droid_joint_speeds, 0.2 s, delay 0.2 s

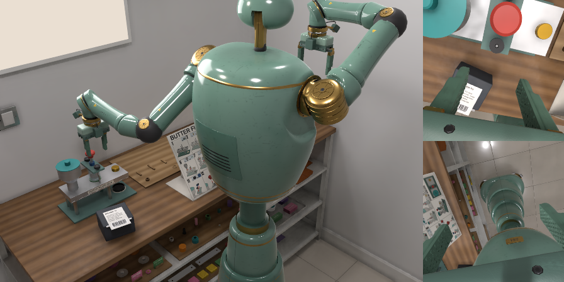R joints 124 8 -97 95 -90 104 -129, 347 26 582, 0 0 -100, 0 -100 0, 110. L joints -53 0 104 89 96 -122 33, -300 559 283, 0 5 -100, 100 0 0, 60. Torso joints 567. Base. Camera -934 -829 1113, 58 65 -48, 73 -68 -3

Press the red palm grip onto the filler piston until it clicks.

[0.00, 0.01, 0.00, 0.00, 0.00, 0.00, 0.00, 0.00, 0.02, -0.16, 0.09, 0.23, 0.15, -0.21, 0.14, 0.45, -0.002, 0.000, 0.000, 0.00]
